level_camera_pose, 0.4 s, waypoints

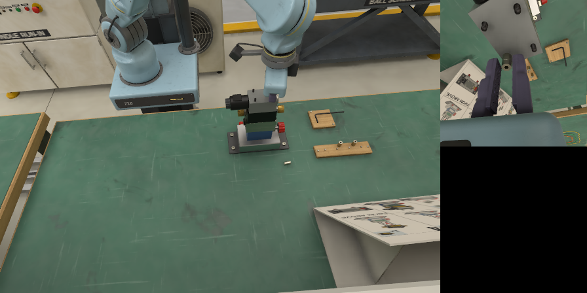R 102 437 448, 1 100 0, 17 0 99, 15. Base. Camera 654, -5 83 56, 100 5 0
R525609362501600500517500599015 B500500500

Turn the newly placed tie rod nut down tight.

R524609362501600500450501586000
